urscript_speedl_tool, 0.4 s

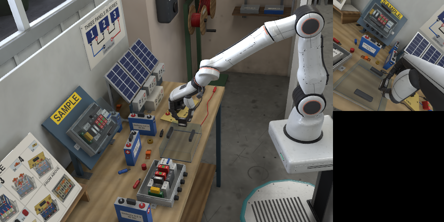R -13 968 1291, 1 100 2, -94 0 34, 19, tips 21 38 177, 22 93 178, 9 64 89, -14 60 80, -31 59 72. Base. Camera 1102, -5 58 81, 100 9 0

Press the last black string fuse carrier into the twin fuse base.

speedl(in_tool([0.237, 0.002, -0.029, 0.00, -0.01, -0.01]), a=5)
rq_move(247)
set_thumb([0.000, 0.000, 0.000])
set_index([0.000, 0.000, 0.000])
set_middle([0.000, 0.000, 0.000])
set_ring([0.000, 0.000, 0.000])
set_little([0.000, 0.000, 0.000])
set_base([0.000, 0.000, 0.000])
